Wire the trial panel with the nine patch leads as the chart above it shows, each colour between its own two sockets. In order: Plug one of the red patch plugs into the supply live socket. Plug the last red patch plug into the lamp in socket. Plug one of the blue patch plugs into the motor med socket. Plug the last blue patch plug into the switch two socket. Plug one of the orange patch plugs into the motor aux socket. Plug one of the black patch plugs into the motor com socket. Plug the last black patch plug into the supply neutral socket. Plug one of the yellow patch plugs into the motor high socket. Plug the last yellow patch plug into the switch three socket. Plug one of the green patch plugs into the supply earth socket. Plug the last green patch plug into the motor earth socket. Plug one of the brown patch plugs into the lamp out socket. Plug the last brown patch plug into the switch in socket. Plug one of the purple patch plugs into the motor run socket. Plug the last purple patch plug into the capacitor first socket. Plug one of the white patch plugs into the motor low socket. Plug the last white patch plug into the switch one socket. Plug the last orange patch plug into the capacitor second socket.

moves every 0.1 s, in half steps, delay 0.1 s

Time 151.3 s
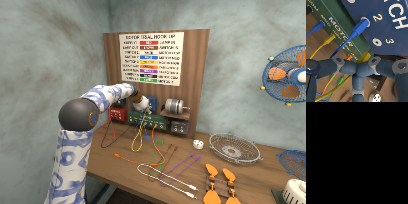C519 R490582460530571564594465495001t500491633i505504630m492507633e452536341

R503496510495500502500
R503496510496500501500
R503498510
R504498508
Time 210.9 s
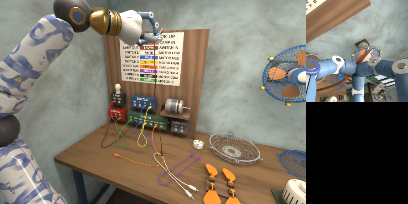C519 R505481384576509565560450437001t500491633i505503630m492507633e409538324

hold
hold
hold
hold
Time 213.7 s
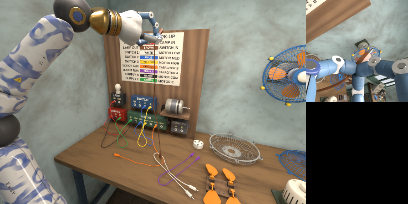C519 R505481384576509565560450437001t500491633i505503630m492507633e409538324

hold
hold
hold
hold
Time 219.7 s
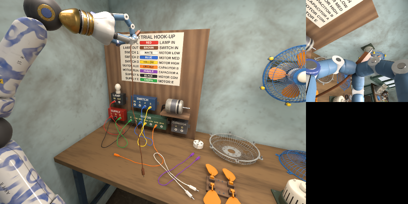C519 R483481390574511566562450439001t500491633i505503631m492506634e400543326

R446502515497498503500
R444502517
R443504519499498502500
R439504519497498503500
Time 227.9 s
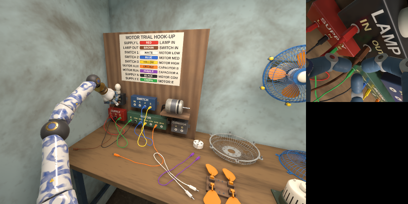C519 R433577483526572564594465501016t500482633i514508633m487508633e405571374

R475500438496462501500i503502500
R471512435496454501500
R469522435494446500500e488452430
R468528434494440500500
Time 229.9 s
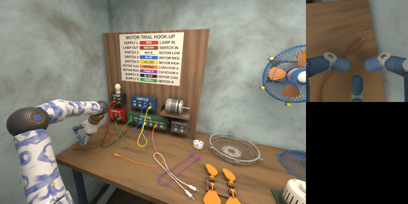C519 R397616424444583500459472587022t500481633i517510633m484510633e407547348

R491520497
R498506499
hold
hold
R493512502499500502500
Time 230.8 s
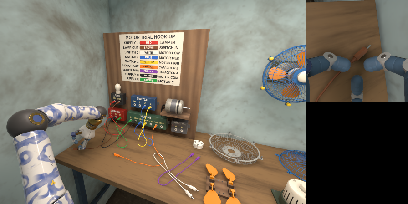C519 R393624423443582498456472585022t500481633i517510633m484510633e404550350

hold
hold
hold
R492510499
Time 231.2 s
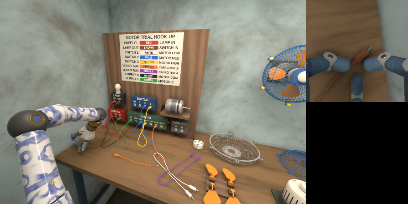C519 R392625423443582498456472585022t500481633i517510633m484510633e404550351

R485518501
R483522501
R487520500
R494516500
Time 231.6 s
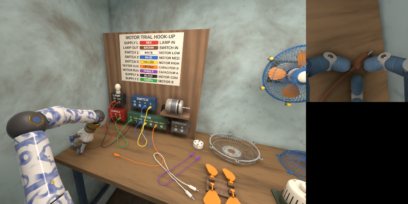C519 R389629423443582497456472585022t500481633i517510633m484510633e402552352

R498512499
R500510500t500503500i498499500m502498500
Rt500505501i496497500m503497500
hold
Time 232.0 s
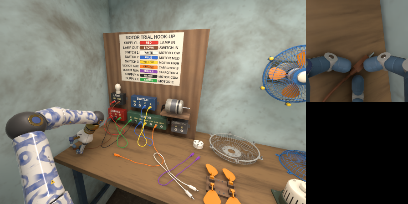C519 R389630423443582498456472585021t500482632i516510633m485511632e401552352

Rt500504501i496497500m503496500
Rt500504500i495498500m503496500
R497508501t500504500i495498500m503497500
Rt500504500i499500500m503497500
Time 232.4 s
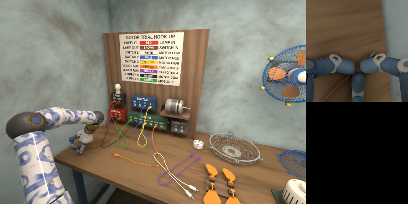C519 R389630423443582498456472585010t500488632i512506633m489507632e401552352

Rt500500499i498500499m500499499
Rt500502498i495498497m503497497
Rt500502497i494497496m504496496
Rt500503497
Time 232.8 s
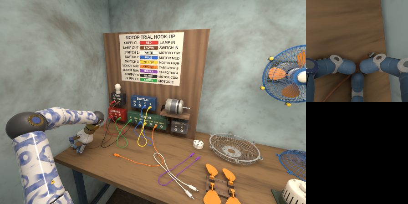C519 R389631423443582498456472585008t500489632i511506632m490507632e401552352

R498504499i496498499
R498500499t500502499i499500501m503497498
R498494499
R498488499
R500480500i501500502m502498499
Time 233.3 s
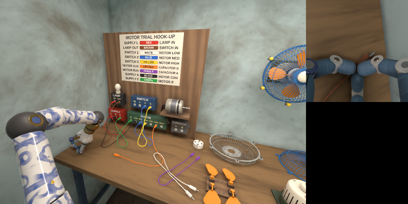C519 R389630423443582498456472585005t500489632i509505630m490506632e401552352

R502474501
R502466501
R500462500
R499474497m501498499
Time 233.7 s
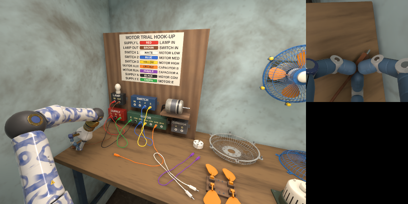C519 R389625424443582498456472585005t500490632i510505632m491506632e403551350

R500490500
hold
hold
R504480501500504500500t500503499i498498499m503497498
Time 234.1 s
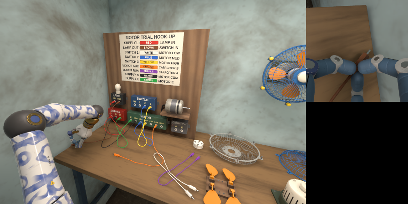C519 R389621423443582498456472585006t500490632i510505632m491506632e403550349

R509460503499508502500t500504498i497498498m504496497
R521448507499518502500
R533446514501528503500i495498497m505497497
R545446517501538504500
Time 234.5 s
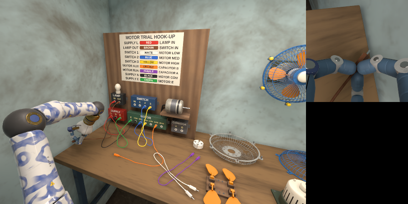C519 R391614425442582501462472588004t500490632i509504631m491506632e405547347

R552450520501544504500
R559452524502550505500
R561454525502554505500t500505498i497499499m505496496
R563458526503556503500t500505497i497498498m506495495
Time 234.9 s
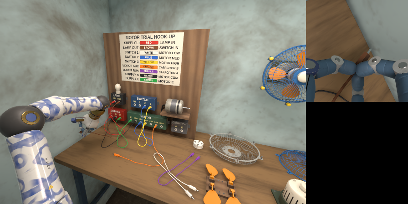C519 R400605429443580517487471595002t500490632i506503630m492506632e410543341

R564462528505556504500t500506497i496498498m507495495
R562464528505556504500t500506496i495497497m507494494
R562466528505556504500t500505497i496498498m506495495
R562466530506556502500t500506496i496497497m507494494
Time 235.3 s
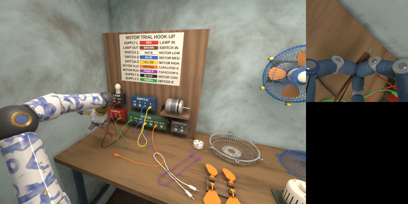C519 R414596435452577541527469591002t500491632i506503630m492507632e410541335

R561470531506556502500i495497497m508494494
R563470532506556502500
R562470534506556500500e457530519
R564472537506556500500e455536531
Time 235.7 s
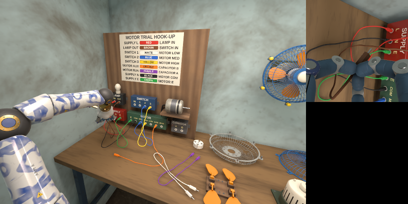C519 R430588443474575561567468567001t500491632i506503630m492507633e405543335

R564476541506556500500e460540541
R565478543507554498500
R564480547507552498500
R563484551507550498500
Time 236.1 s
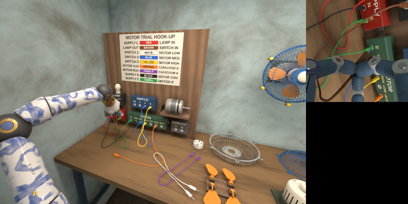C519 R445583452501572569588466534001t500491633i505503630m492506633e397551344

R560490554505544498500
R550498553503532497500
R538504549503522499500
R528506543504514499500
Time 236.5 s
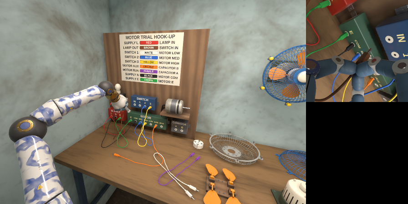C519 R458580463524570567593464504001t500491633i505503630m492506633e397560358

R519510536
R510506520503502499500
Rt500505497i497498499m505495496
hold
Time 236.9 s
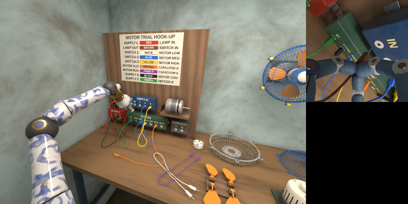C519 R463582471529569566593464497001t500491633i505503630m492506633e401563365

hold
Rm506495495
hold
hold
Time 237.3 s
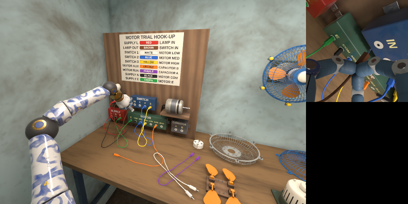C519 R463582471529569567593463497001t500491633i505503631m492506633e401564365

R503496503497500501500
R504492506496502501500
R506490506497502501500
R504490506497502501500
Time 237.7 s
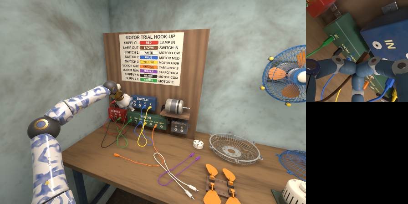C519 R463581471529570565593464497001t500491633i505503631m492506633e402564367

R506494506
R503498510
R503498510
R504500508
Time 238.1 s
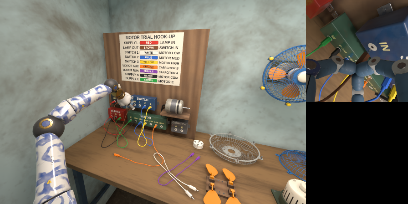C519 R464580473529571564593464497001t500491633i505503631m492506633e405564369

R504500508
R503500510
R506500508
R504500508t500506496i496498497m507495494
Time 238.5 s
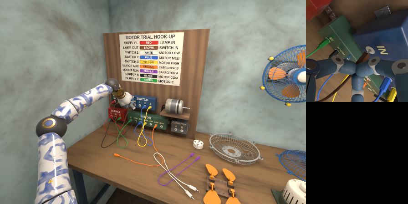C519 R464580475529571564593464497001t500491633i505503630m491506633e406564370

Rt500507496i496497497m508494494
Rt500507495i495497496m509494493
hold
hold
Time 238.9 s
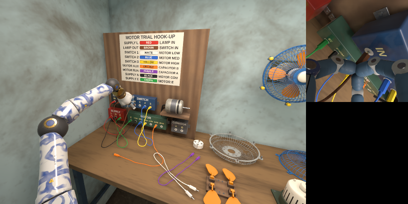C519 R465580475529571564593464497001t500491633i505503630m491506633e407565371

R501500503
hold
hold
hold
hold
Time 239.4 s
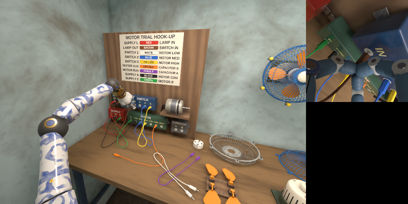C519 R465580475529571564593464497001t500491633i505503630m491506633e407565371

hold
Rt500509494i492495494m511492491
Rt500516488i485491486m519488482
R502500505t500522481i478487475m526484470
R504500508t500522480i478487475
R505500510t500522480m527483469
R506502513
R506502513
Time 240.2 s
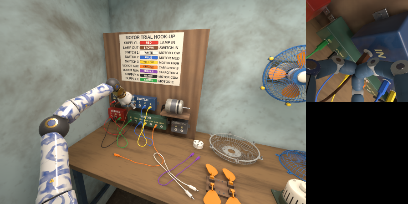C519 R465580476529571564593464497000t500491633i503503629m491506633e407565371

R507502515
R509502518
R508504520
hold
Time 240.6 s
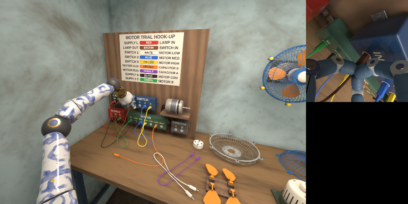C519 R465580477529571564593464497000t500491633i503503629m491506633e409565372

hold
hold
R504500506t500522481i480487478m527484470
R502500501t500516486i486491485m521487478
R501500498t500504495i499498497m508494492
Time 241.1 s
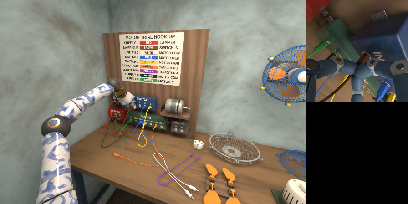C519 R465580477529571564593464497000t500491633i503503629m491506633e409565372

R501500498t500495499i509504503m497501499e497506503
R501498498t500494500i510505504m495502500
R499494496t500494501m494502501
R499486478
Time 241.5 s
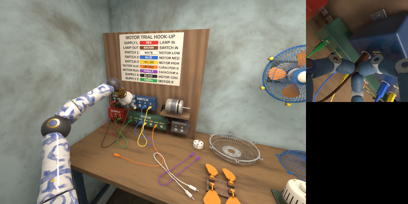C519 R466580477529571564593464497010t500486632i510506631m489507632e408566372

R504478463497502501500t500499500m499500500
R517480449497504501500
R535490442497506501500t500498500i503501500m498501500
R549500436497510501500t500497500i503502500m497502500
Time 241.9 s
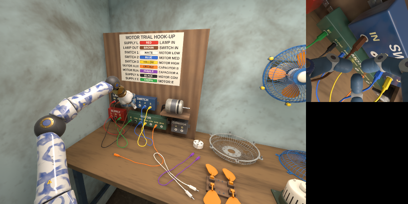C519 R468576468530571563593465496015t500484632i513508633m486508633e406563368

R562510435495512502500
R571520435495510502500t500498500
R577526435495512502500e508490496
R579528436495512502500e512494502
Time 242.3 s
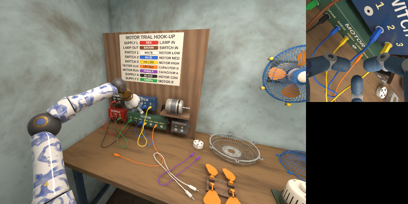C519 R482579454533574559594466490021t500481632i516509633m483509633e406558363

R578532440493512502500
R579532440493512502500
R579534442495512502500
R581536443495512502500
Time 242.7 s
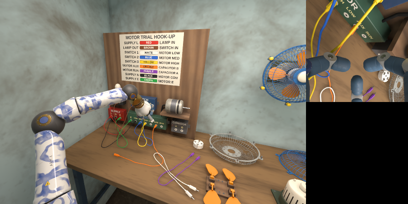C519 R499586441537576553593467483022t500481632i516509633m483510633e409556364

R578536444495512502500e535496516
R579538447495512502500e538498519
R579538447497512503500e543496517
R579540447497512503500e547496516
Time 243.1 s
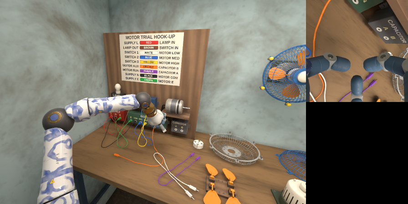C519 R516595429539579548592469476022t500481632i516509633m483510633e417554366

R579542447495510502500e552500516
R581544449495512502500e557502517
R578544453497512503500e557506519
R572546457497510503500
